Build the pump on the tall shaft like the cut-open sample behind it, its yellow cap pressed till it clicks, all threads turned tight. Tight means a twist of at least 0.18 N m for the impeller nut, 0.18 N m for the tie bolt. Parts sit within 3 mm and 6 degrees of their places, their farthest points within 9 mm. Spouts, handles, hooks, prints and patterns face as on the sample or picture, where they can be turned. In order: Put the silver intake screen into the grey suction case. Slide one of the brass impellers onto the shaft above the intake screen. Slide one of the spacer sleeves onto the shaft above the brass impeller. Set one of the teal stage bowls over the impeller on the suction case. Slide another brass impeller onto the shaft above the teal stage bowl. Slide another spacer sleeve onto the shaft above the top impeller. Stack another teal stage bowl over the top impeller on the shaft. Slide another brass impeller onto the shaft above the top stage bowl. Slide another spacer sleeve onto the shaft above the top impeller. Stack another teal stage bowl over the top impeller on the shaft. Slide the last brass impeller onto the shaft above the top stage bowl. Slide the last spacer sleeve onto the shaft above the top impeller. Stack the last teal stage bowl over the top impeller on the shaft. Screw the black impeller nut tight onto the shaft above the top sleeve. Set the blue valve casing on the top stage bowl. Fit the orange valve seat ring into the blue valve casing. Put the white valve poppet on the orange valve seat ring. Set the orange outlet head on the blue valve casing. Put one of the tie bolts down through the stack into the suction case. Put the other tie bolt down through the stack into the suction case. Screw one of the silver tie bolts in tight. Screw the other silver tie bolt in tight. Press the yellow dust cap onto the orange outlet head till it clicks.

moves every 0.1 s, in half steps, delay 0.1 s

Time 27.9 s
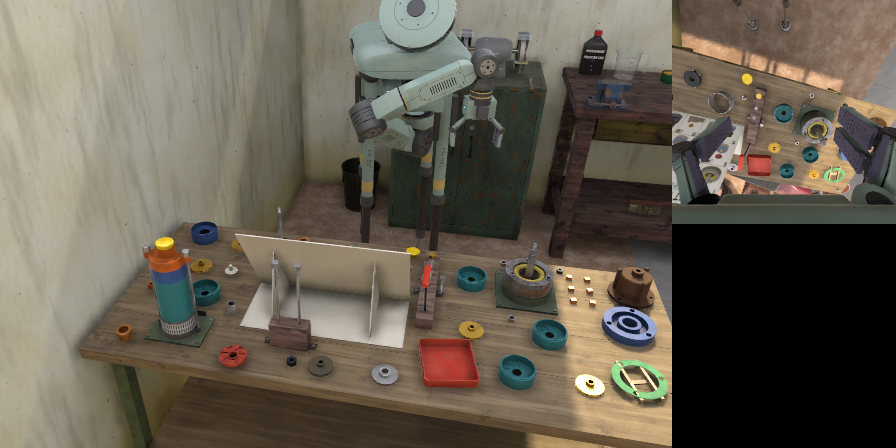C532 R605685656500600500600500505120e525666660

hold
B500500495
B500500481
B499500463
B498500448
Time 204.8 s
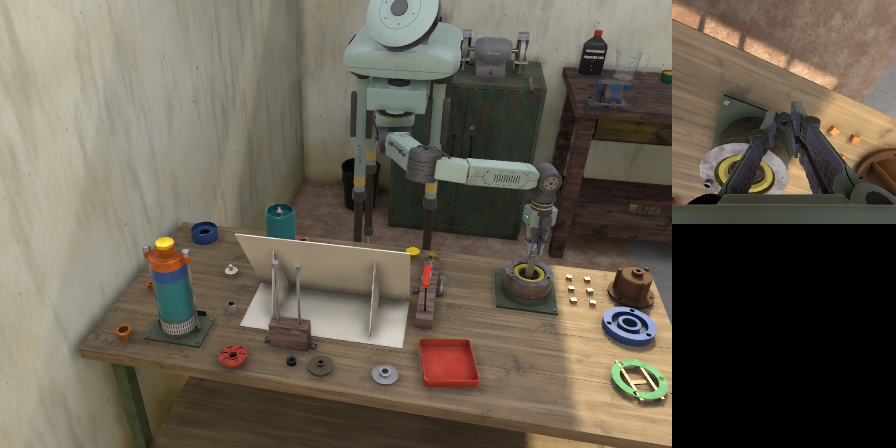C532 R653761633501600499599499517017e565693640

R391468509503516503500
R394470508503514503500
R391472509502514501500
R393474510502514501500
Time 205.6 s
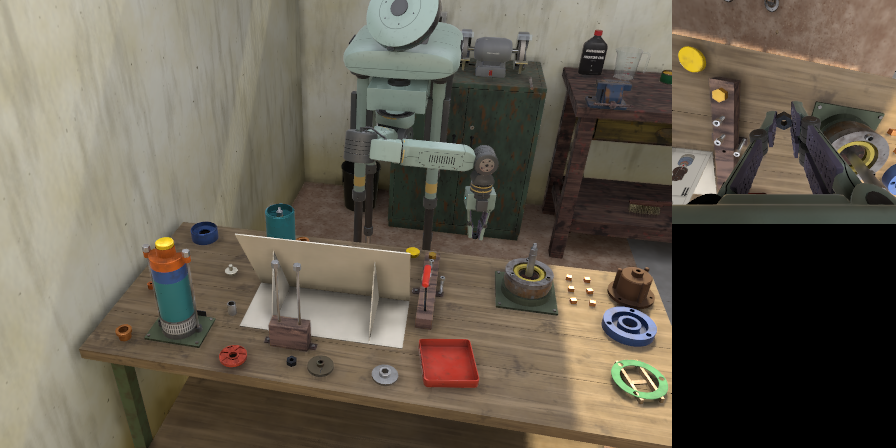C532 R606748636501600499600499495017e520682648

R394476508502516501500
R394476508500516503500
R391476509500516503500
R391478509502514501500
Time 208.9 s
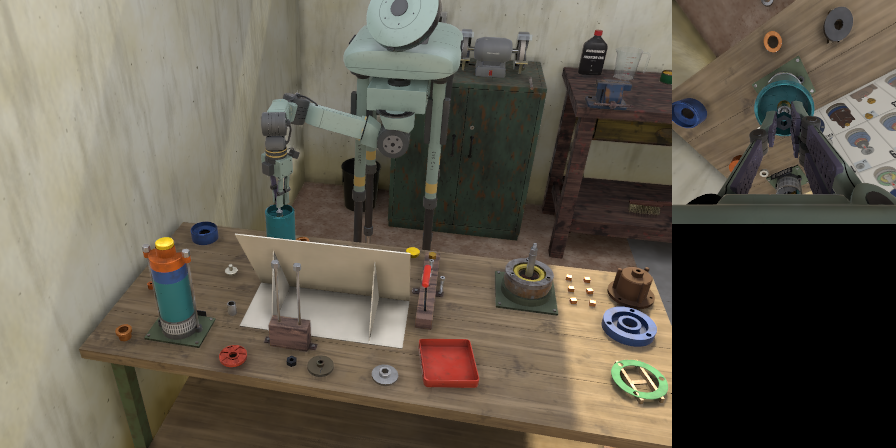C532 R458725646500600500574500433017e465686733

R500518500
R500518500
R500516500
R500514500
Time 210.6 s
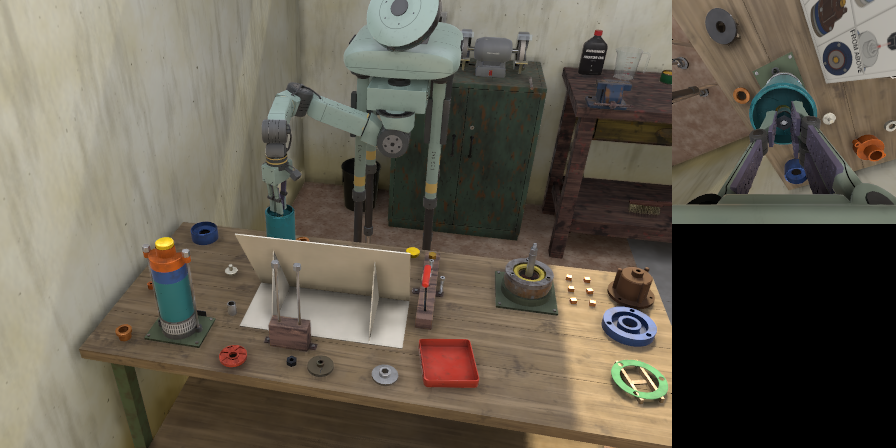C532 R458730645500600500433500426017e468677734

R497502497501610498500e498504496
R497502497501610498500e497506497
R498502499500612500500e498502499
R497502500500610500500e497506500
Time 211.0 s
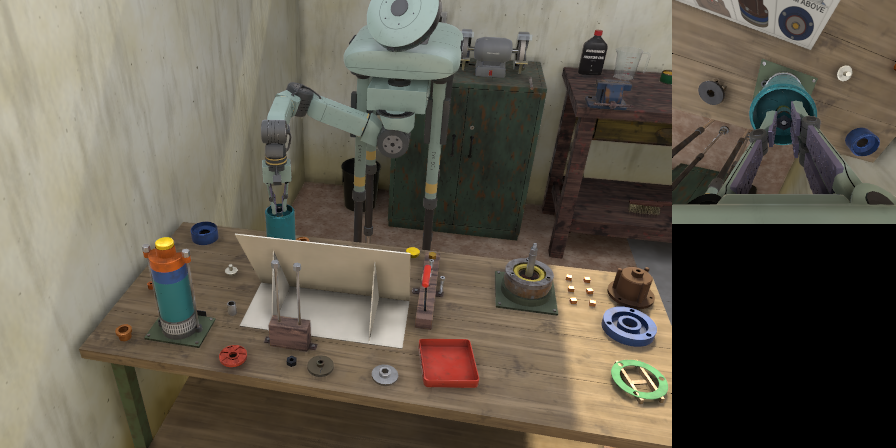C532 R457730644500600500400500500017e468678734

R497502500500608500500
R497504500500610500500e500500500
R497504500500612500500e497506500
R499504502500610500500e499504502
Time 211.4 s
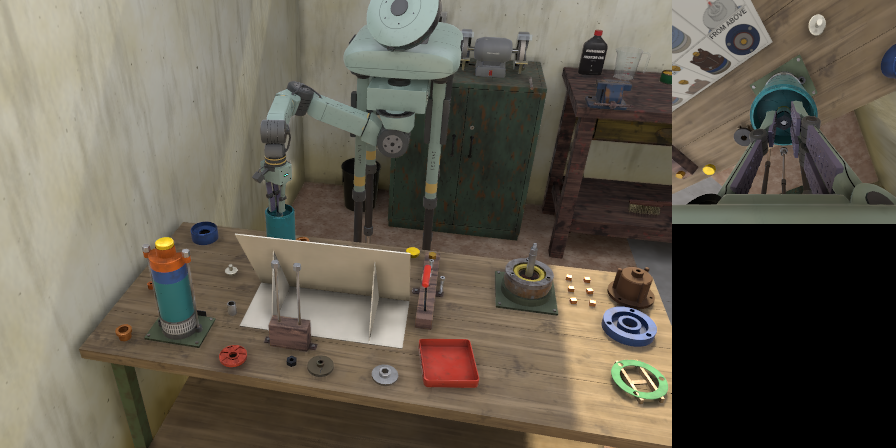C532 R457730645500600500440500580017e468678734

R499504502500612500500e497508503
R499504502500610500500
R502504501500610500500e500500503
R502504501500612500500e499504504
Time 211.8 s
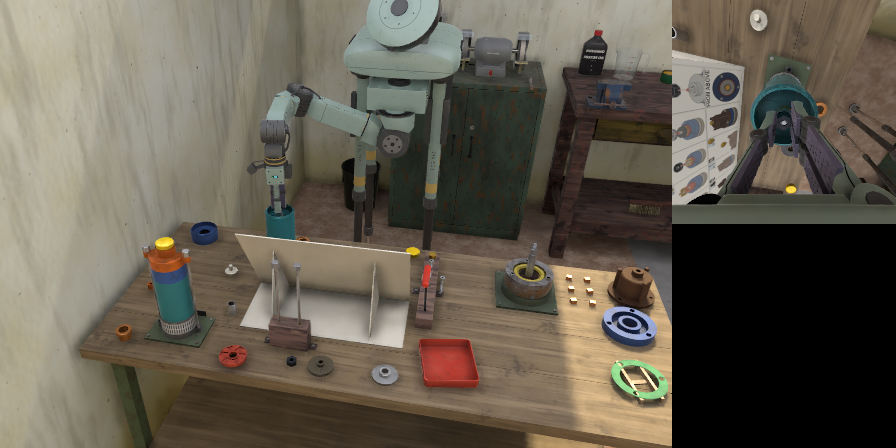C532 R457730645500600500508500600017e468677734

R502504501500612500500
R502504501500610500500e500502503
R503504500500610500500e497508503
R503504500500602500500
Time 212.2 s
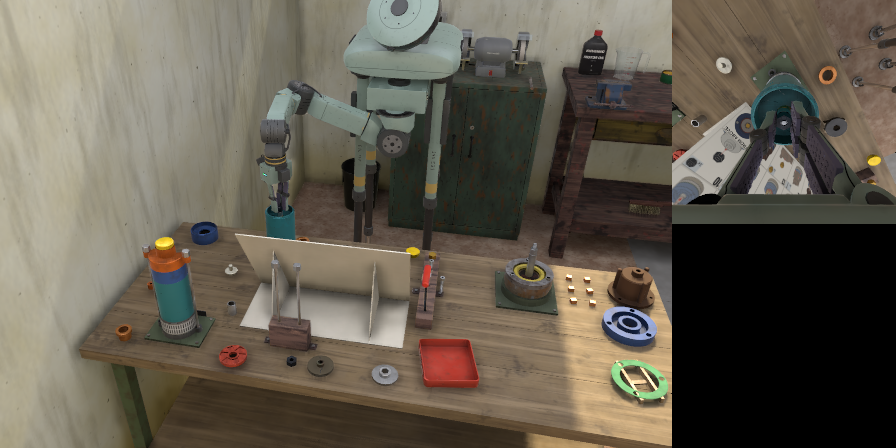C532 R457730646500600500580500561017e468677735

R501504498500564500500
hold
hold
R500504500500500500500
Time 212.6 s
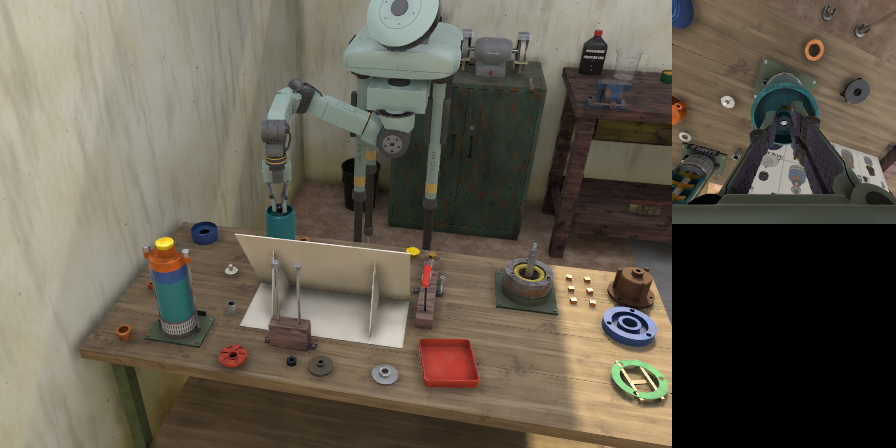C532 R457730646500600500599500516017e469675735

hold
R500504500500500500510
R500504500500498500508
hold
hold
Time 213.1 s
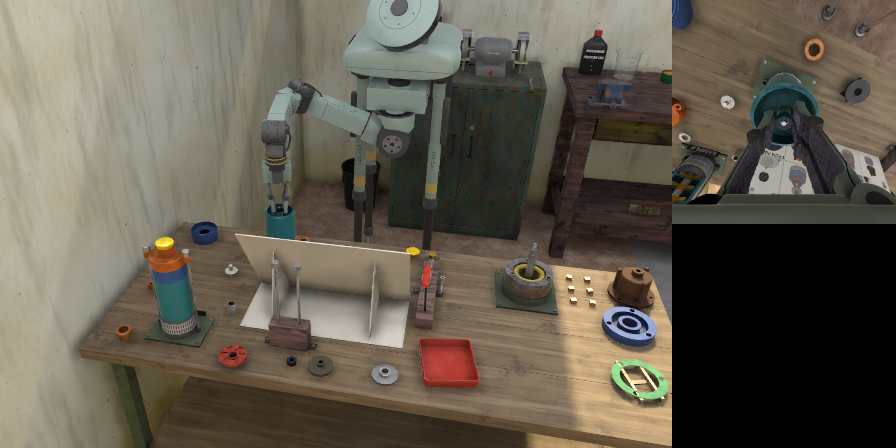C532 R457731646500600500599500516025e469675735

R500498500500492500500
R498498499500456500500
R497500497500416500500
R497500497500396500500
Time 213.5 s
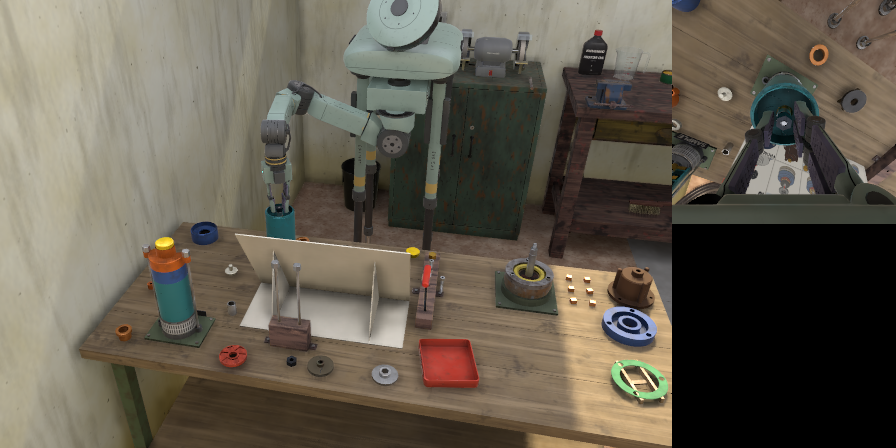C532 R457730646500600500593500538025e469676735

R498500499500394500500
R498500499500394500500
R500500497500394500500
R500502497500392500500
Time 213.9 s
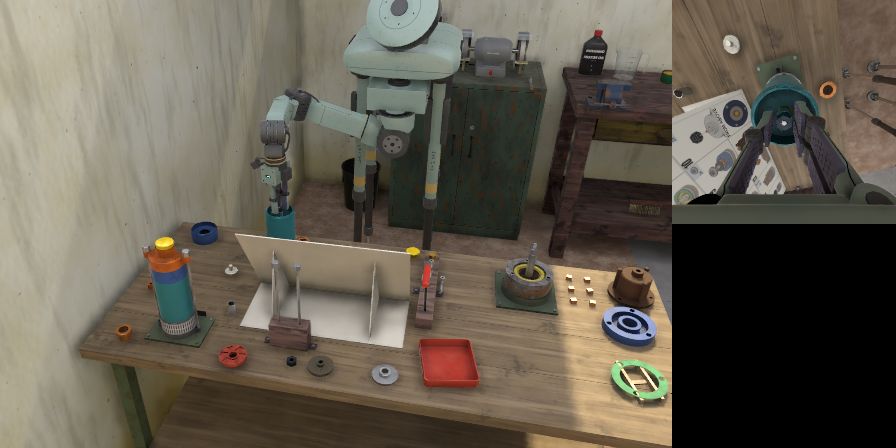C532 R457730645500600500537500593025e466682734

R500500497500394500500e491530495
R500500497500394500500
R500500497498392499500e500500500
R501500498500392500500
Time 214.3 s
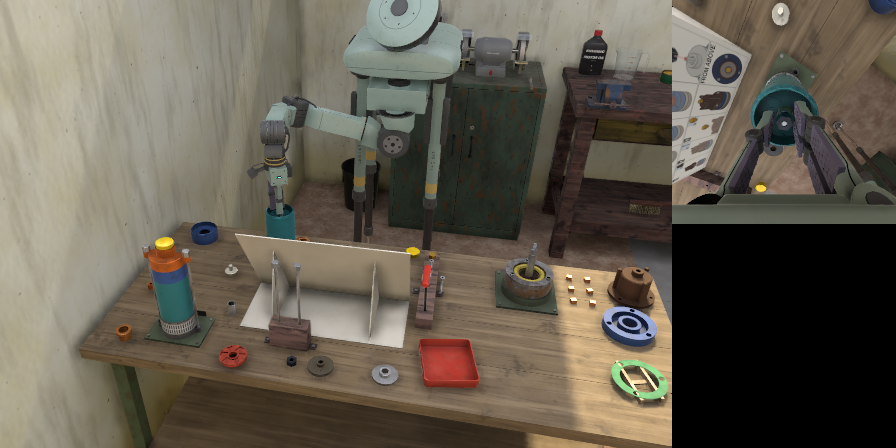C532 R457730645500600500459500591025e465688733

R503500500500394500500
R503502497500394500500e500500500
R501500498500392500500e503488503
R503498500500390500500
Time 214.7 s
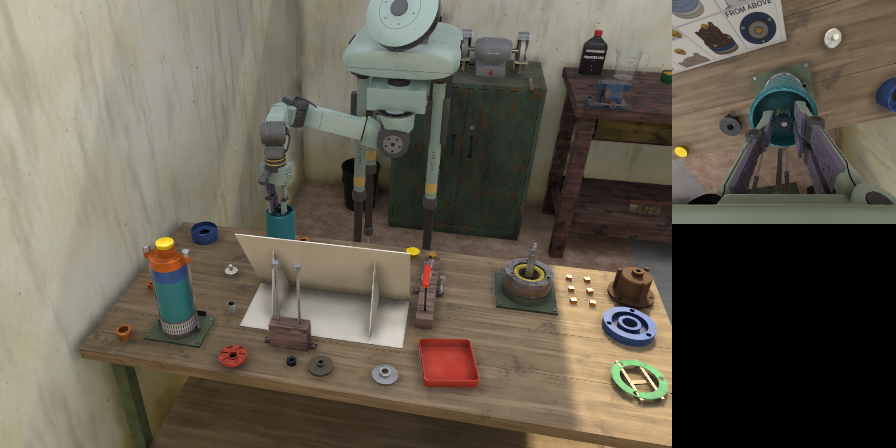C532 R457731644500600500406500534025e465688732

R503500500500392500500e499508502
R503502500500392500500e503492505
R503500503500392500500
R503498503500392500500
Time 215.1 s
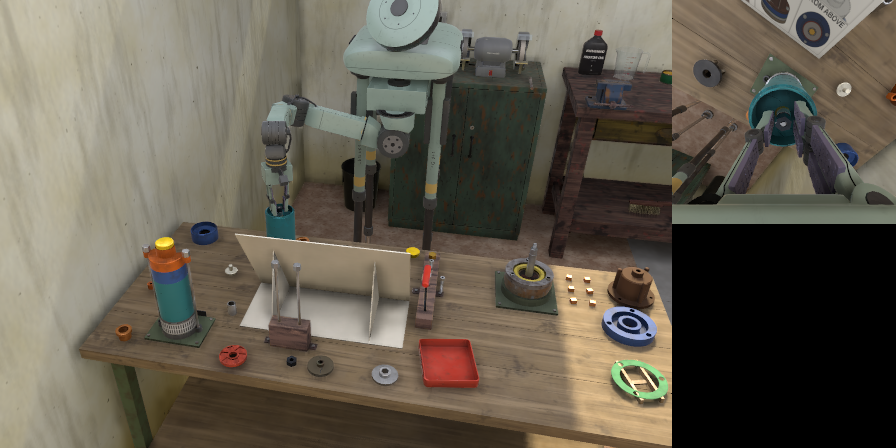C532 R457730644500600500411500455025e465687733

R502502501500394500500e502496504
R502500501500394500500e503488505
R500498503500392500500
R500500503500392500500e500500503
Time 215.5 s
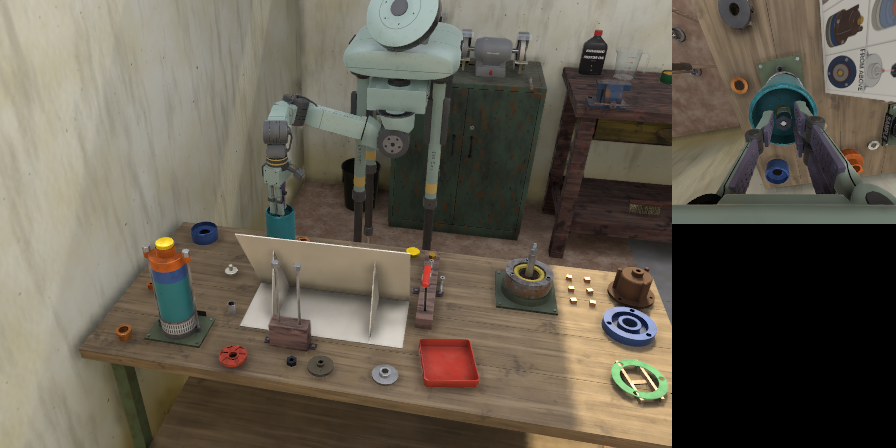C532 R458730645500600500470500405025e465687733

R500502503500394500500e503492505
R499500504500392500500
R497500503500400500500
R499500502500436500500
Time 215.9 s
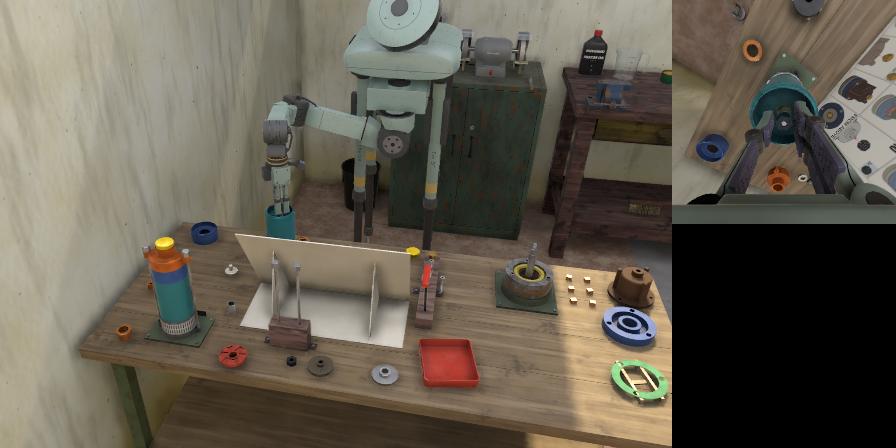C532 R458730646500600500547500412025e465688734

R500500500500476500500
hold
R500500500500500500483
hold
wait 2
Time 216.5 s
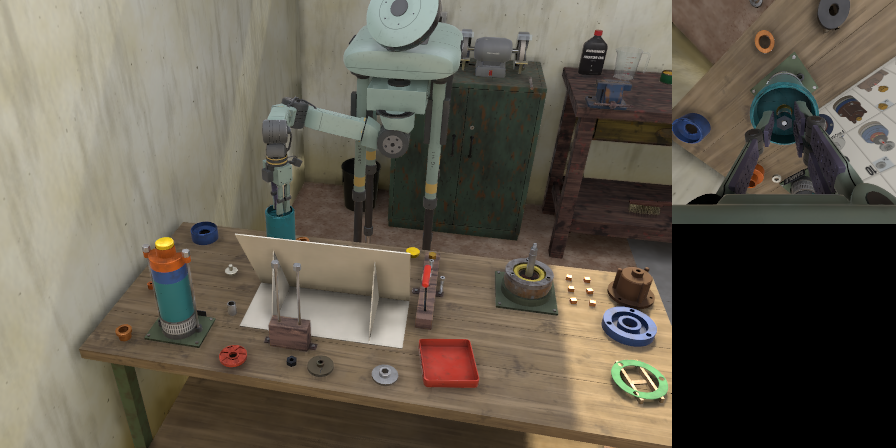C532 R458730646500600500563500423025e464690734

hold
hold
hold
hold
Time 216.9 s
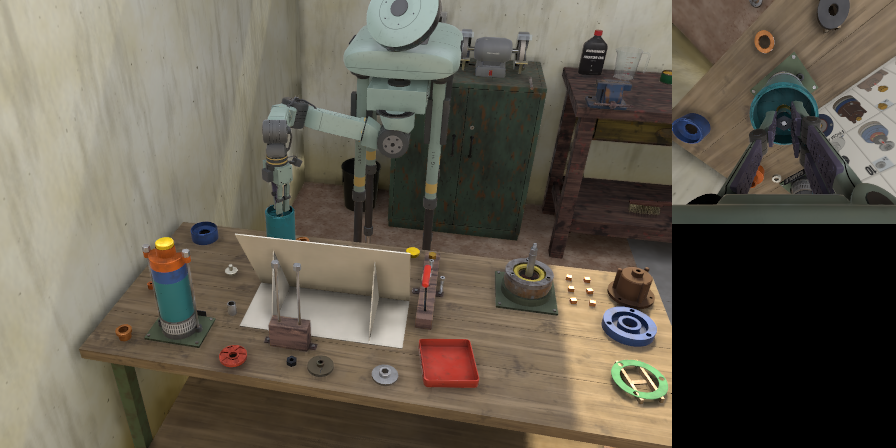C532 R458730646500600500563500423018e464690734

hold
hold
R500500500500508500500
R501500498501546498500
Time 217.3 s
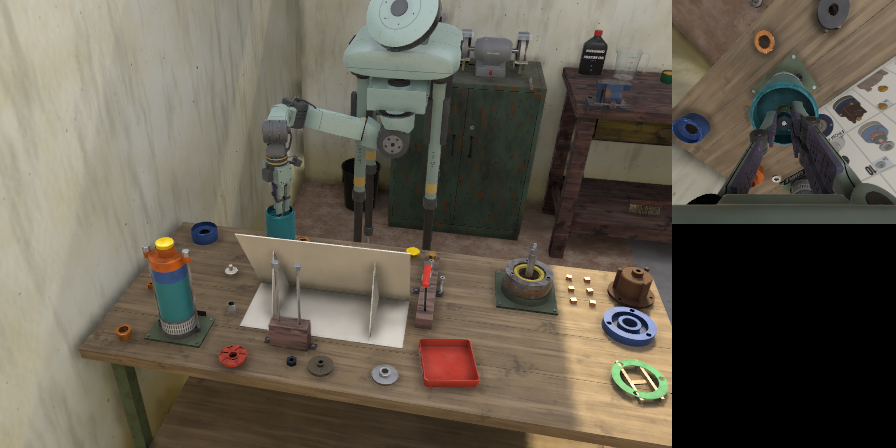C532 R458730646500600500563500423017e464690734

R501500498501584498500
R500500497500602500500
R500500497500604500500
R500500497500606500500
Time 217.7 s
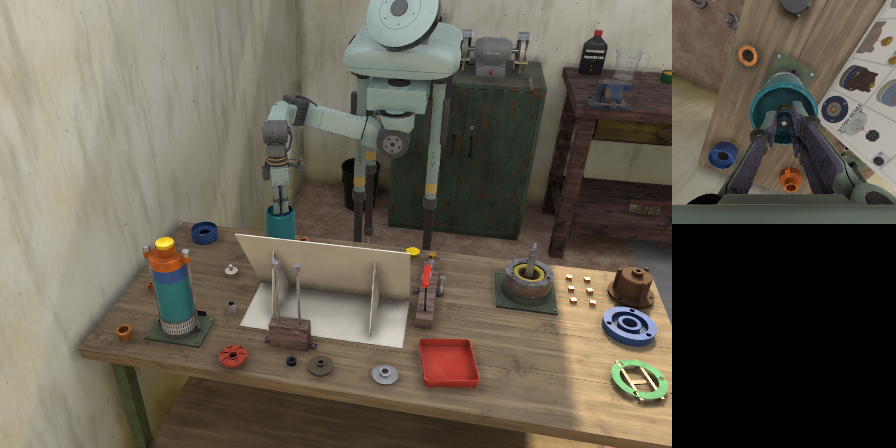C532 R458730645500600500516500401017e465686734

R500500497500604500500e510468500
R498500496500606500500
R497500497500606500500
R497502497500608500500
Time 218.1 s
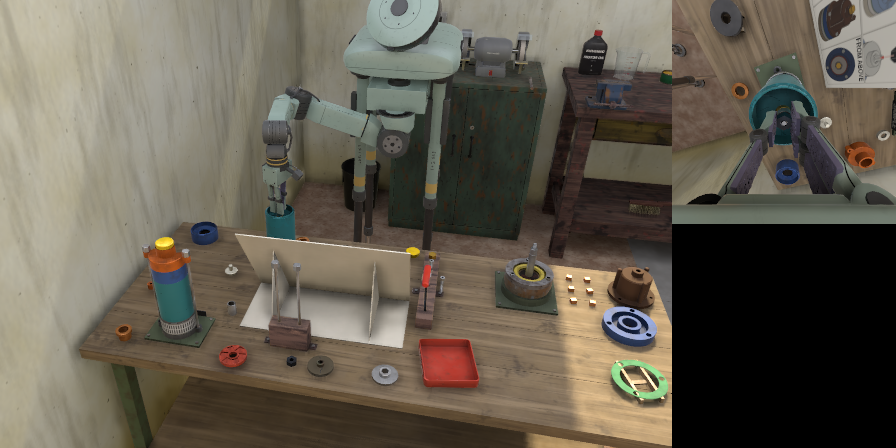C532 R458730645500600500433500426017e468679734

R497502497500608500500e500498497
R497502497500608500500
R496502499500606500500e498504499
R497502500500606500500e497508500
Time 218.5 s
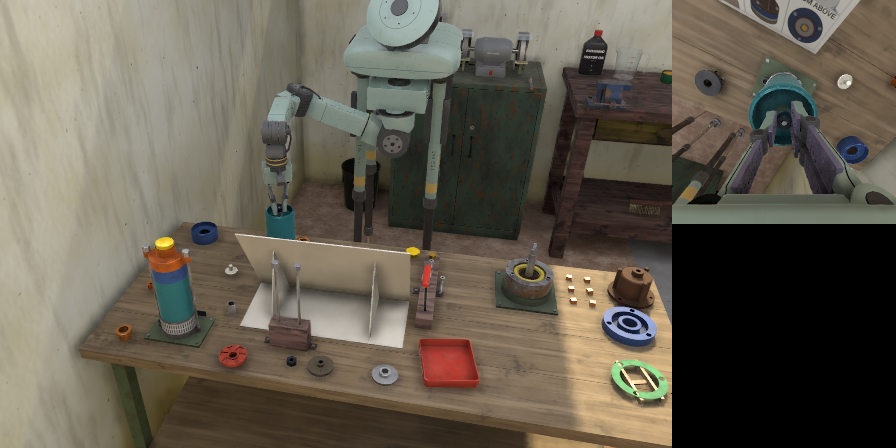C532 R457730644500600500401500486017e468677734

R497502500500608500500
R497502500500606500500e499504502
R497502500500606500500
R497502500500604500500e503496503
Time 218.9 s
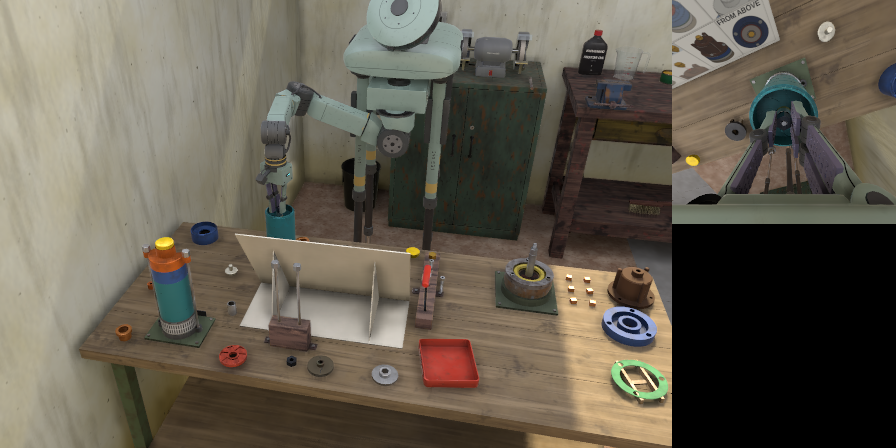C532 R457731645500600500422500562017e468678734

R499502502500606500500e497508503
R499502502500606500500
R499502502500604500500e500500503
R500502503500608500500e499506504
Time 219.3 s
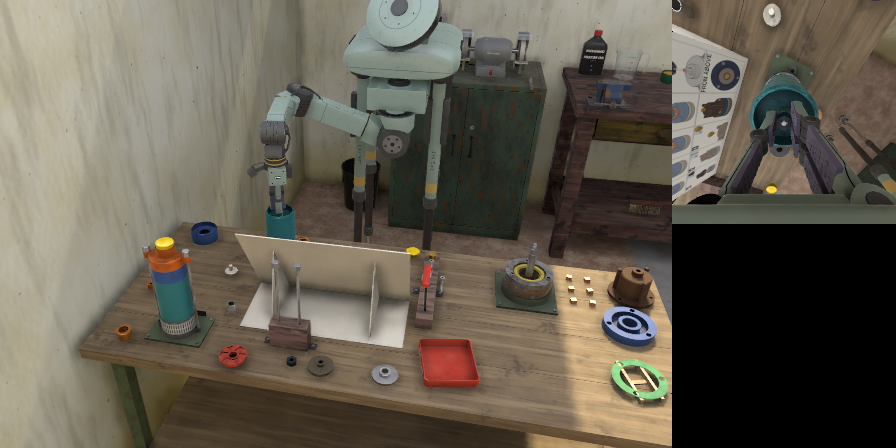C532 R457731645500600500489500599017e468677734

R500502503500608500500e499502504
R500502503500606500500e497506503
R502502501500608500500
R502502501500608500500e507484504
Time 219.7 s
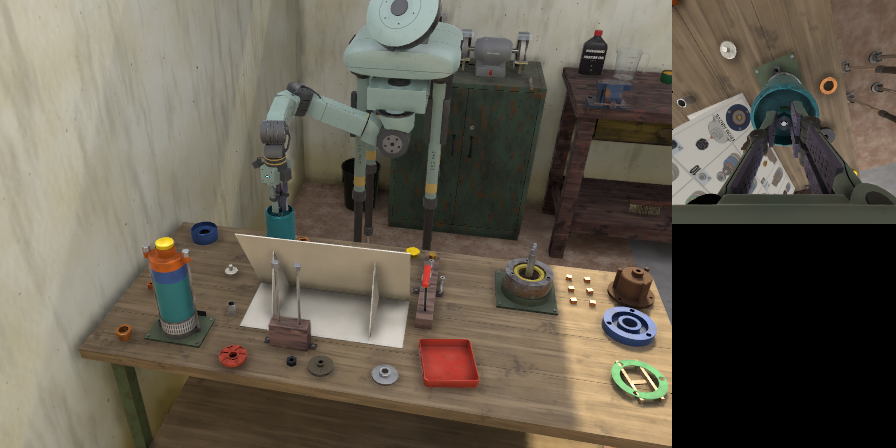C532 R457731646500600500563500578017e468678735

R502502501500598500500e500502503
R502502501500564500500e494514501
hold
hold
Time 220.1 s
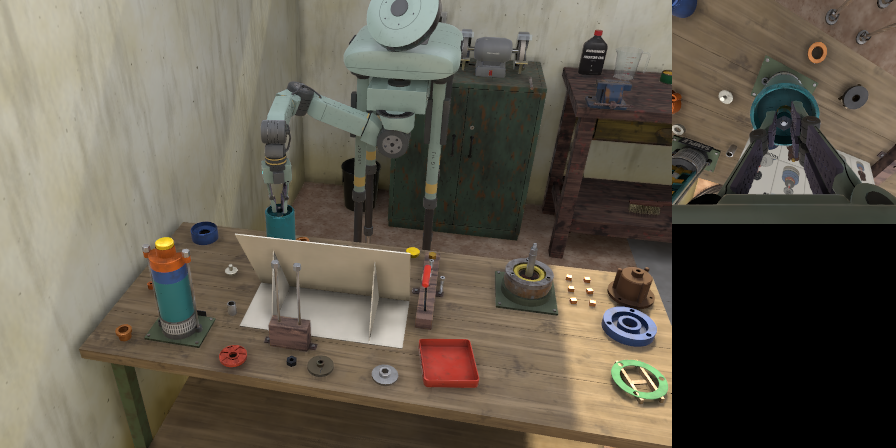C532 R457731646500600500598500520017e468678735

hold
R500502500500500500510
R500502500500500500508
hold
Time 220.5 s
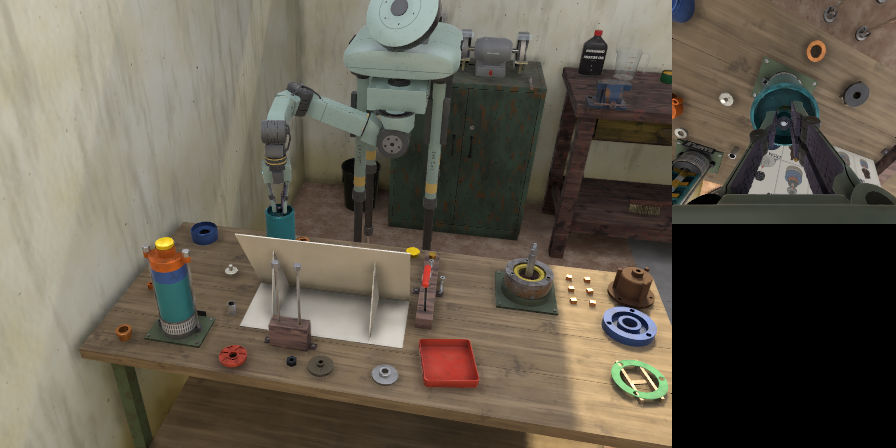C532 R457731646500600500598500520018e468678735

hold
R500498500500476500500
R498498499500432500500
R497500497500402500500
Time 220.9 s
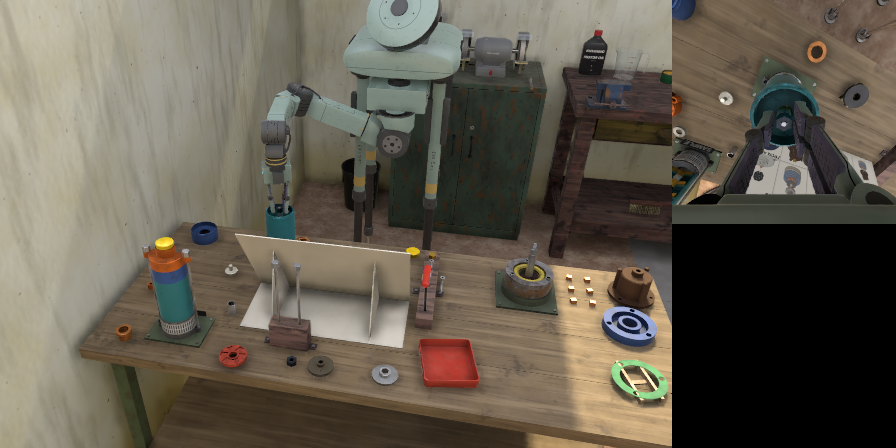C532 R457731646500600500596500526025e468678735

R497502497500394500500
R498500499500396500500
R498500499499394502500
R500500497499394502500e491530495
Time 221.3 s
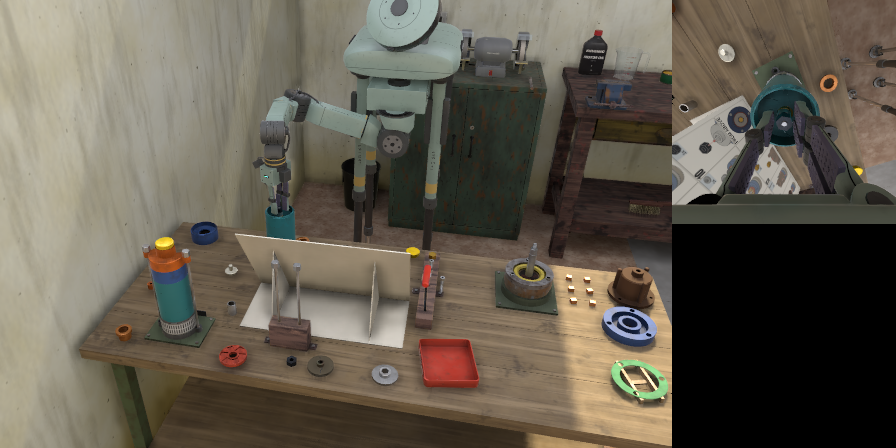C532 R457731645500600500551500586025e466684734

R500502497500396500500
R500502497500392500500e498504496
R500500497500394500500e503488497
R501498498500392500500
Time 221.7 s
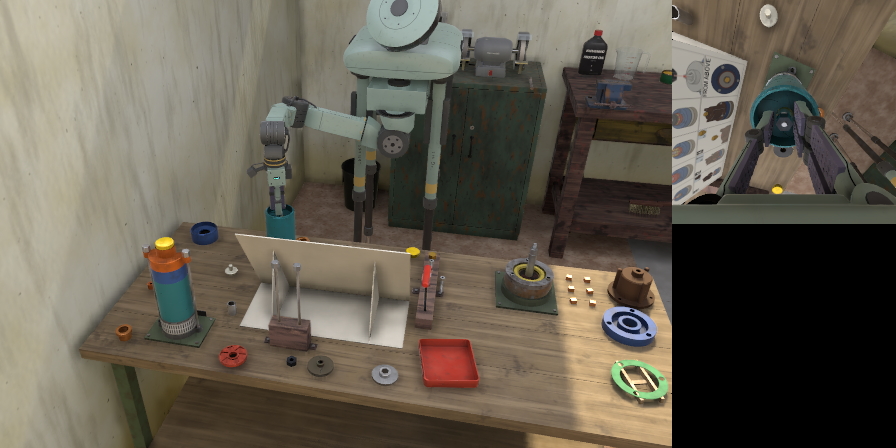C532 R456731645500600500475500597025e465688733

R503500497500392500500e498506496
R501502498500392500500e501494498
R503500500500392500500
R503500500500396500500
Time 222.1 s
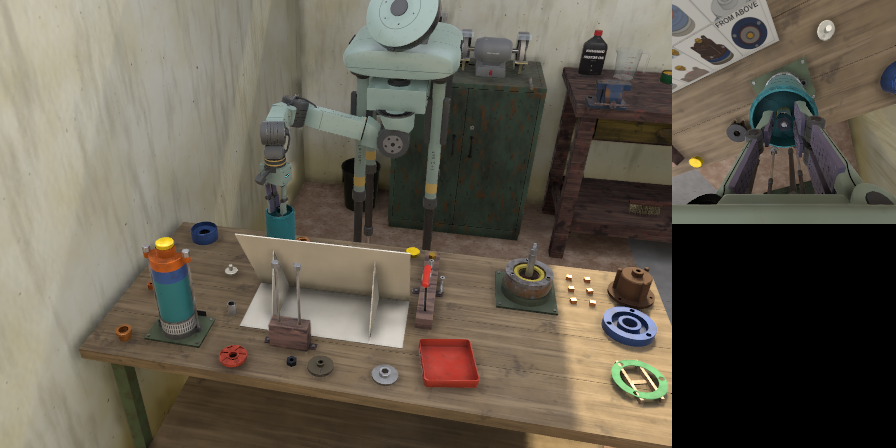C532 R457731644500600500412500547025e465687733

R503502500500394500500e503490500
R503500500500394500500
R503498503500394500500
R503500500498392499500e500498503
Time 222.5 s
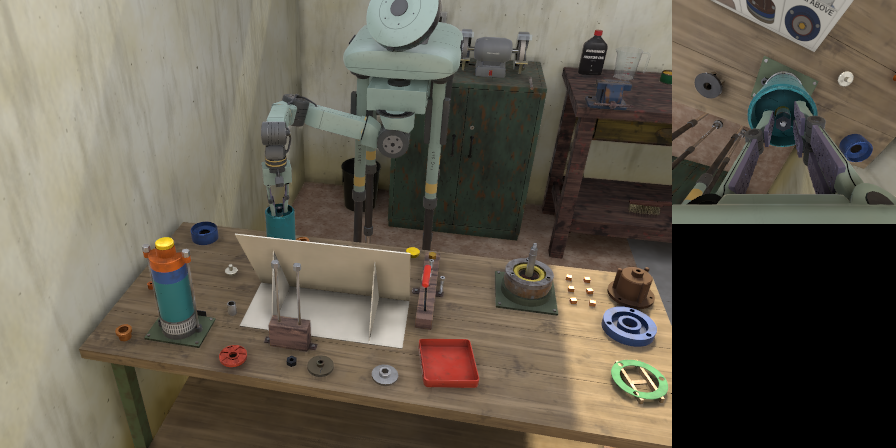C532 R457731644500600500404500471025e465687733

R502502501500396500500e503488505
R502500504500396500500
R500500503500394500500e499506502
R499500502500394500500e503490503
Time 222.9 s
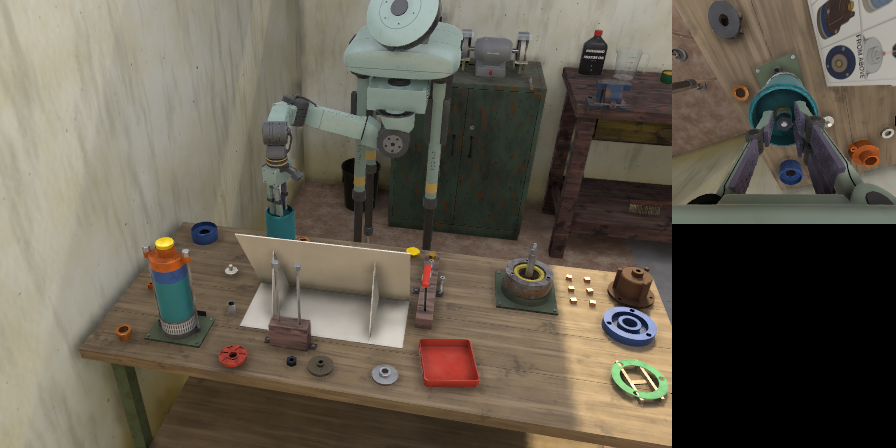C532 R458731645500600500455500411025e465688733

R500500503500396500500
R500500503500394500500
R499502502500392500500e502494504
R499500502500416500500
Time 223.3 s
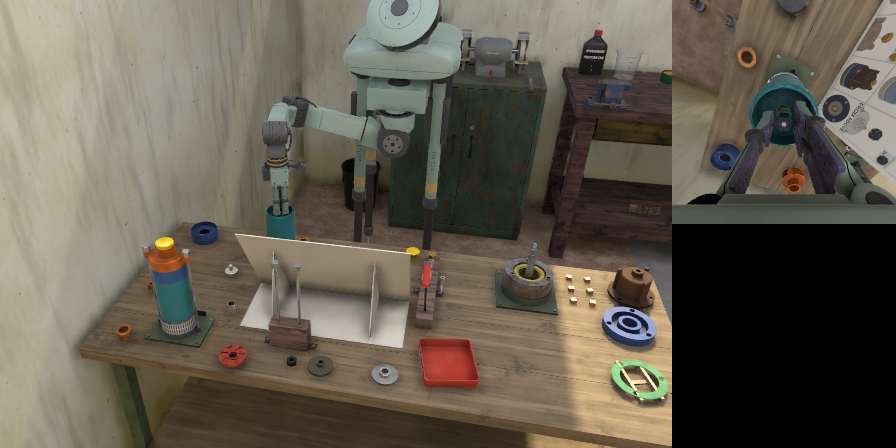C532 R458731645500600500532500405025e464689733

R500498503500460500500
hold
hold
R500500500500500500483
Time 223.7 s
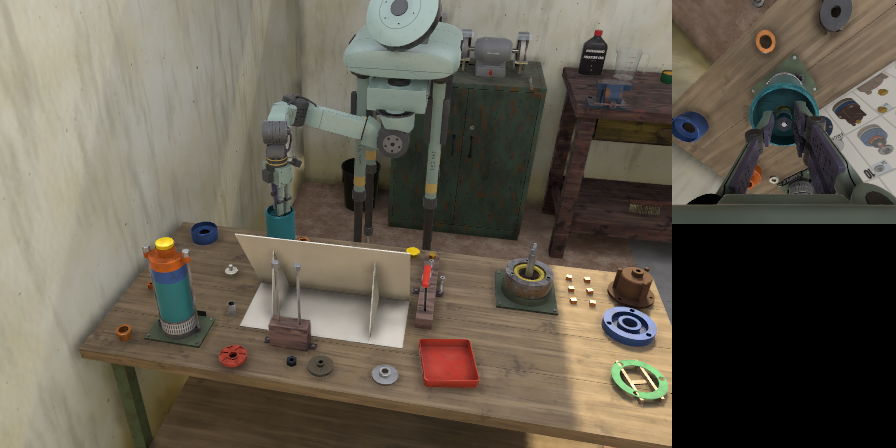C532 R458731646500600500565500424025e465688734

hold
hold
hold
hold
